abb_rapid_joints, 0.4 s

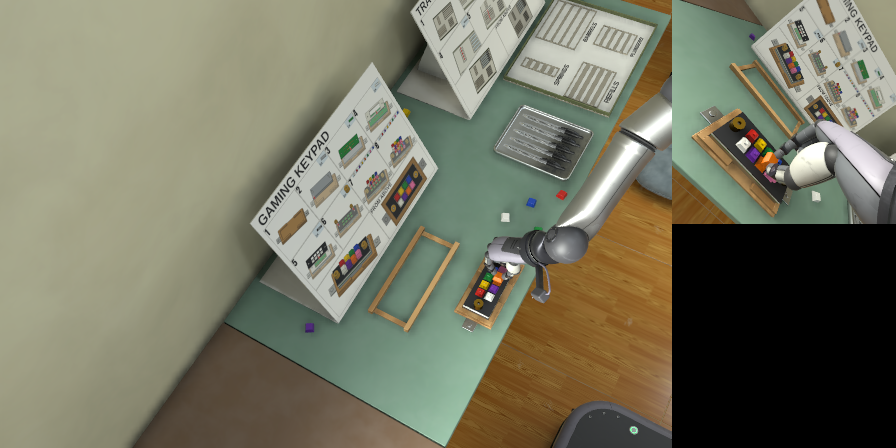R joints 123 35 44 127 53 55 -75, 457 -60 59, 0 0 -100, 100 2 0, 3, tips 13 28 104, 14 50 106, 6 37 53, -8 36 46. Torso joints 746. Base. Camera 273 583 1312, 35 -40 -85, -84 -53 -10
MoveAbsJ [122.9,34.7,43.7,126.9,53.0,55.3,-75.3], vmax, fine, tool0;
g_MoveTo 2.9;
Set_thumb [12.7,28.0,104.2];
Set_index [13.8,49.6,105.6];
Set_middle [5.8,37.4,52.9];
Set_ring [-8.3,36.0,46.4];
Set_torso [746.1];
Set_base [0.0,0.0,0.0];

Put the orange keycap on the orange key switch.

MoveAbsJ [122.4,34.4,43.6,126.7,52.5,55.4,-75.0], vmax, fine, tool0;
g_MoveTo 0.0;
Set_thumb [13.7,37.9,101.6];
Set_index [14.3,40.7,102.6];
Set_middle [5.8,37.0,53.1];
Set_ring [-8.3,36.1,46.3];
Set_base [0.1,0.1,0.0];
